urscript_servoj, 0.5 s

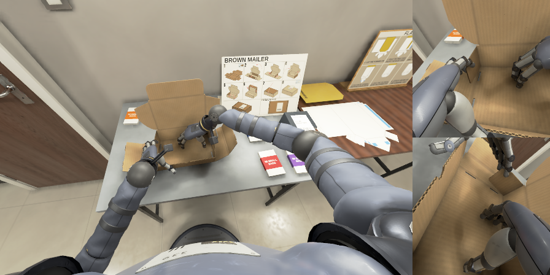R joints 55 22 -75 78 81 -53 -40, 522 9 16, 1 0 -100, 10 99 0, 89, tips 15 -3 125, 21 97 126, 4 104 124, -13 100 121, -28 99 105. L joints -3 18 -27 125 -10 -75 73, 457 128 48, 25 -36 -90, -85 -52 -3, 96, tips 15 36 106, 24 -129 108, 4 -129 109, -12 -131 104, -31 -125 83. Torso joints 726. Base. Head -6 54. Camera 119 -9 628, 59 -6 -81, -11 -99 0
servoj([0.9669, 0.3889, -1.3134, 1.3630, 1.4173, -0.9243, -0.6918]) # right
rq_move(18) # right
set_thumb([0.015, -0.003, 0.125]) # right
set_index([0.021, 0.097, 0.126]) # right
set_middle([0.004, 0.104, 0.124]) # right
set_ring([-0.013, 0.100, 0.121]) # right
set_little([-0.028, 0.099, 0.105]) # right
servoj([-0.0553, 0.3197, -0.4643, 2.1815, -0.1791, -1.3118, 1.2701]) # left
rq_move(0) # left
set_thumb([0.015, 0.036, 0.106]) # left
set_index([0.024, -0.129, 0.108]) # left
set_middle([0.004, -0.129, 0.109]) # left
set_ring([-0.012, -0.131, 0.104]) # left
set_little([-0.031, -0.125, 0.083]) # left
set_torso([0.726])
set_base([0.000, 0.000, 0.0000])
set_head([-0.1062, 0.9413])

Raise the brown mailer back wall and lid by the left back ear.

servoj([0.9658, 0.3703, -1.3355, 1.3290, 1.3985, -0.9373, -0.6854]) # right
rq_move(58) # right
set_thumb([0.016, 0.004, 0.126]) # right
set_index([0.021, 0.094, 0.127]) # right
set_middle([0.004, 0.099, 0.125]) # right
servoj([0.0032, 0.2136, -0.5775, 2.0995, -0.4332, -1.4539, 1.5027]) # left
set_index([0.010, -0.136, 0.100]) # left
set_middle([0.010, -0.117, 0.114]) # left
set_ring([-0.013, -0.131, 0.104]) # left
set_little([-0.030, -0.125, 0.083]) # left
set_torso([0.724])
set_base([0.000, 0.000, -0.0003])
set_head([-0.1035, 0.9405])
